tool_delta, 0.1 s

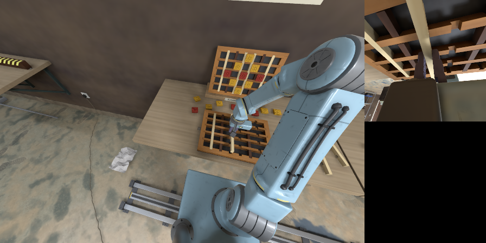R 285 600 373, -1 100 -5, 97 0 -24, 13. Base. Camera 656, 0 81 59, 100 0 0

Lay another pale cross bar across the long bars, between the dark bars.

R501500506500499500487 B500500500
